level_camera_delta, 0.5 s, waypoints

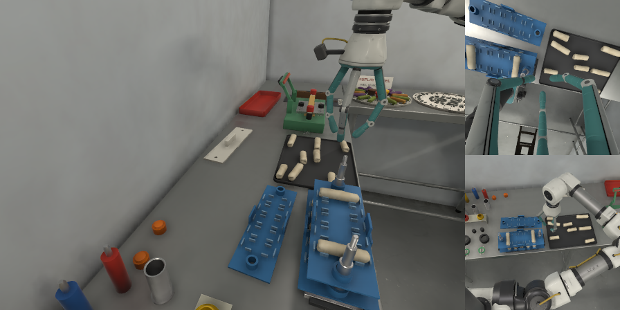R 250 239 486, 0 100 0, 58 0 81, 38, tips 0 -26 199, 22 13 199, -22 13 200. Base. Camera 414, -1 52 86, 100 2 0

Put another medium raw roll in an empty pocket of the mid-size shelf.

R522532616500571500501t500500500i500500500m500500500 B500500500
